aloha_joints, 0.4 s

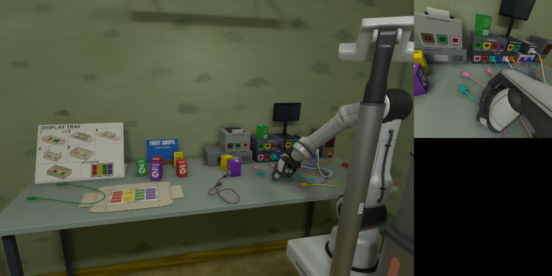R joints -3 -8 139 -35 8 72, 564 58 823, 22 36 -91, 86 -52 0, 0, tips 25 59 155, 29 74 157, 9 64 89, -14 61 79, -31 60 72. Torso joints 344. Base. Camera -563 670 1391, 94 -21 -27, -21 -98 1
[-0.057, -0.143, 2.427, -0.612, 0.138, 1.261, 0.00, 0.025, 0.059, 0.155, 0.029, 0.074, 0.157, 0.009, 0.064, 0.089, -0.014, 0.061, 0.079, -0.031, 0.060, 0.072, 0.344, 0.000, 0.000, 0.000]

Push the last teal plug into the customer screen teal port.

[-0.044, -0.144, 2.437, -0.586, 0.122, 1.232, 0.00, 0.026, 0.074, 0.146, 0.029, 0.058, 0.147, 0.009, 0.064, 0.089, -0.014, 0.062, 0.079, -0.030, 0.059, 0.072, 0.344, 0.000, 0.000, 0.000]
